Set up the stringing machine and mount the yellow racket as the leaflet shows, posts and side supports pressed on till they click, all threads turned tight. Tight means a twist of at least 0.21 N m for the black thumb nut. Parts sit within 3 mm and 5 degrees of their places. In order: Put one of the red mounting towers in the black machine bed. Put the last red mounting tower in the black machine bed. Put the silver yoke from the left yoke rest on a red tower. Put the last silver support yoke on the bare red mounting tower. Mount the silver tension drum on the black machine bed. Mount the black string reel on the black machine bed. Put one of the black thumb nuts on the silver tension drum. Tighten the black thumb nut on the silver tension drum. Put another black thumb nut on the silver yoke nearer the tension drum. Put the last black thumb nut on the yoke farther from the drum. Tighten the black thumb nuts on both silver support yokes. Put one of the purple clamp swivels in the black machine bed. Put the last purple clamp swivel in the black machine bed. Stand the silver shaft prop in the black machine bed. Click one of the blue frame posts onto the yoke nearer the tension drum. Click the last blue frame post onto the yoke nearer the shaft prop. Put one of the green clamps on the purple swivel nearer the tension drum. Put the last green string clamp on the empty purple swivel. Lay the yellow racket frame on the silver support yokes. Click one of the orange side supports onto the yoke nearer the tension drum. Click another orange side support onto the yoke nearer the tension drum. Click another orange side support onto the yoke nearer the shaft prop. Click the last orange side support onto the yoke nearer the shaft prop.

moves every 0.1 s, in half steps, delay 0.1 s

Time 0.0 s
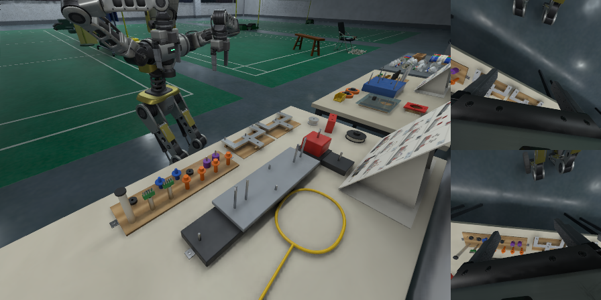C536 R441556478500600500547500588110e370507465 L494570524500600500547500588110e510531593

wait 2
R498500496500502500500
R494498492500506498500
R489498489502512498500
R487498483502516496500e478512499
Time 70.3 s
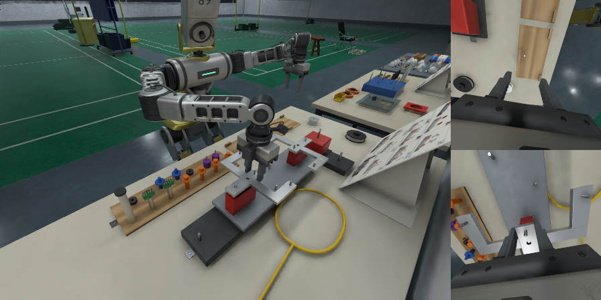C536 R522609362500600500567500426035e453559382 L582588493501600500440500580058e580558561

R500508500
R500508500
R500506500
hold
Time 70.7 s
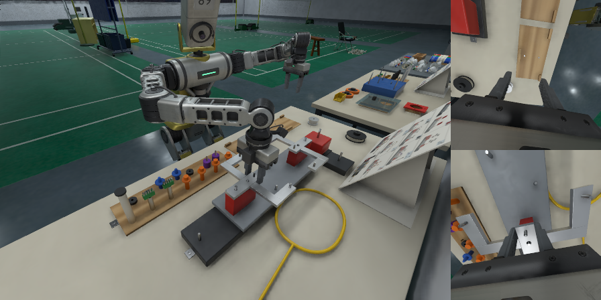C536 R522611361500600500567500426035e453560382 L582588493501600500440500580058e580558561

hold
R500502500500500500522 L522516507500490500522
R498498502 L547534516500476500500
R494474504 L559544519500468502500
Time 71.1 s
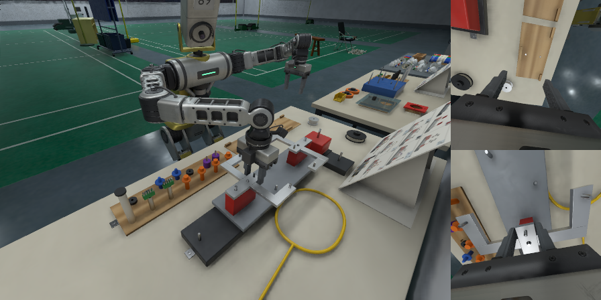C536 R522612361500600500567500426055e453560382 L586591494501600500436500577080e579559562

R486446507 L565548521500466500500
R461440522500498500500e456466492 L567550520500464500500
R436446537 L567548520500462500500
R418456544502498500500 L567548520500464498500
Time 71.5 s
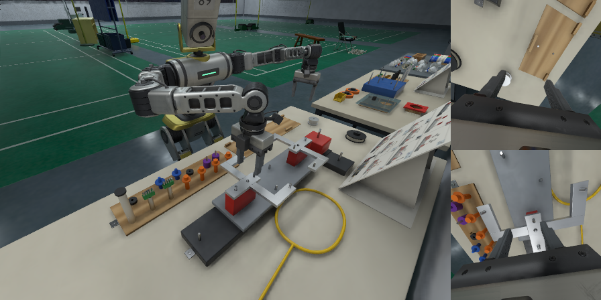C536 R516601365500600500568499427057e448556381 L600602499499600500417499556080e578562565

R412466549502496500500 L567548520500464498500
R413470551 L567550520500464500500e500500496
R411472551500496502500 L567550520500464500500e506500492
R411470551 L565550519500464498500e505502488
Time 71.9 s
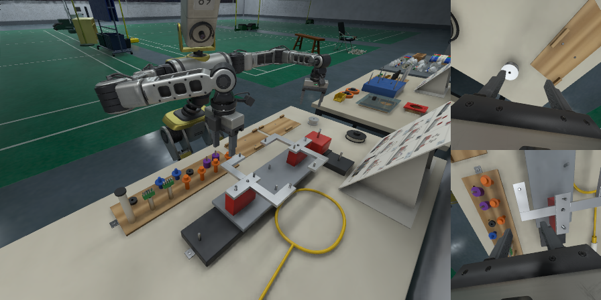C536 R494592377501600499570499429057e423552380 L617614504499600500404499528080e578563564

R413472551502498502500 L561552519500464498500e509504483
R415470551502496502500 L547552514500472498500
R416472548 L528548509500480498500
R428478540502498502500 L514528503
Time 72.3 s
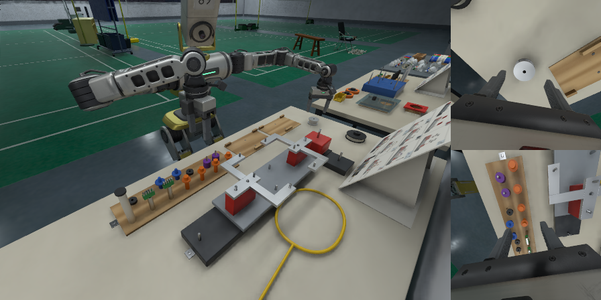C536 R478586387501600499572499430057e410552382 L627624507499600501400499508080e580564561

R445484529
R471490516
L500498498500500500500
hold
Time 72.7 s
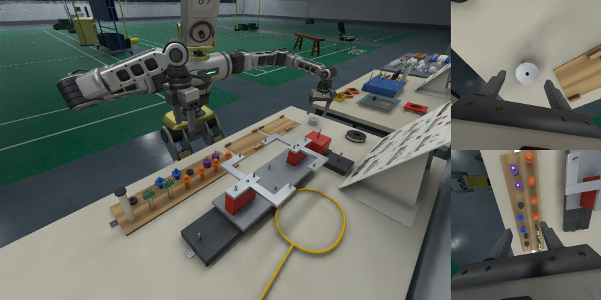C536 R468583393500600500572500431057e400553386 L628626507500600500400500505080e580564561

hold
L494534502
L492568502498500500500
L496570502
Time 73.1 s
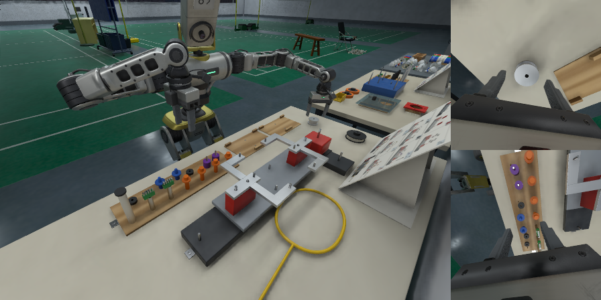C536 R468583393500600500572500431057e401553385 L627632508500600500400500505080e580565561

L498554500
L498528500
L500508502
hold
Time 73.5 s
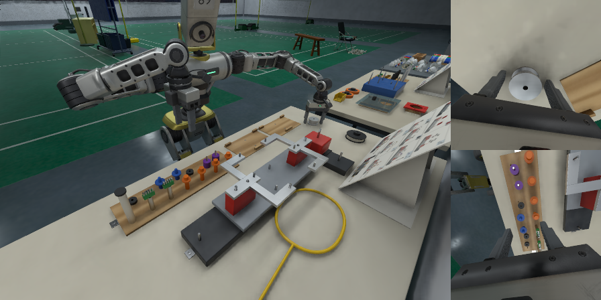C536 R468583393500600501572500431057e401553385 L627641508500600500400500505080e581567560

hold
L500500500500500500460
L500500500500500500460
L500500500500500500460
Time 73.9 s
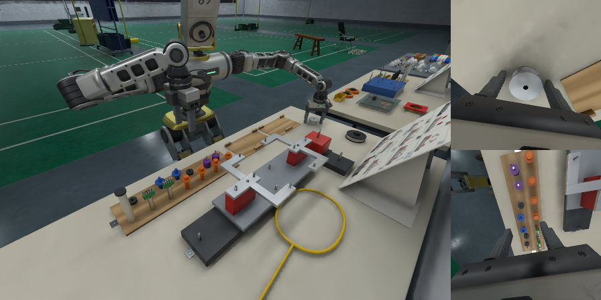C536 R468583393500600500572500431057e401553385 L627641508500600500400500505056e580567560

L500500500500500500460
L500500500500500500490
L500498500500500500490
L500494498500500500490
L497478488500502500500
L491460472500504500500
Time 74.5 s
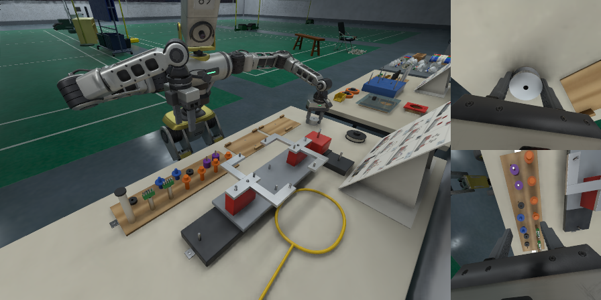C536 R468583393500600500572500431057e401553385 L627640508500600500400500505056e580567560

L481452449500508500500
L474452427500510500500
Re500502500 L471454415500512500500e520486455
L471458413500512500500e519484449
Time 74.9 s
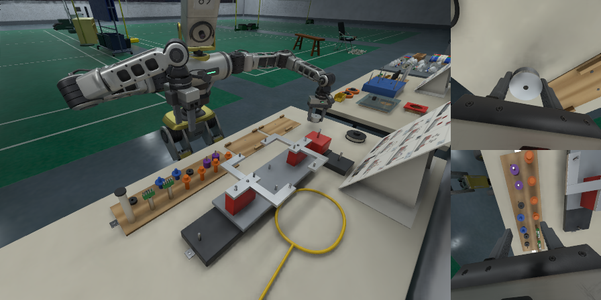C536 R468583393500600500572500431057e401553385 L621629492500600500401500513056e583565553

L471458413500512500500e519486443
L469460414500510500500
L469458414500510500500
L469458414500512500500
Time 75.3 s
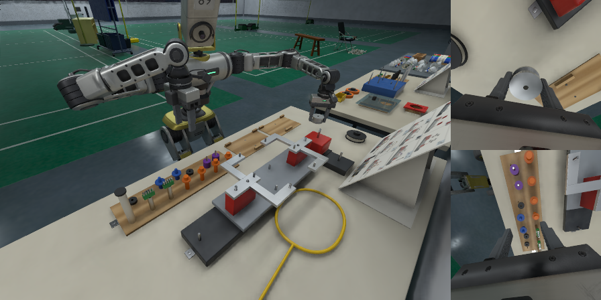C536 R468583393500600500572500431057e401553385 L616621475500600500402500520056e586563543

L471458413498512500500
L469458414498512500500
L469460414500512500500
L469460414500510500500
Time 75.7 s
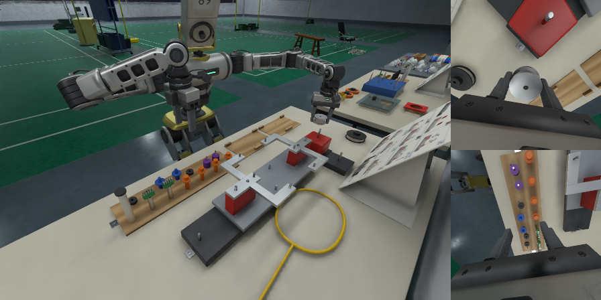C536 R468583393500600500572500431057e401553385 L609612456500600499404500529056e588559528

L471460415500510500500
L472464419498512500500
L476482433498510500500
L483498453500506500500
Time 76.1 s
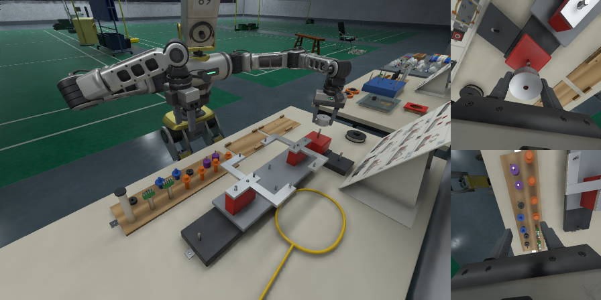C536 R468583392500600500572500431057e401553385 L602604438499600499407500537056e586556510

R500500502 L493506476
L500506494
hold
hold
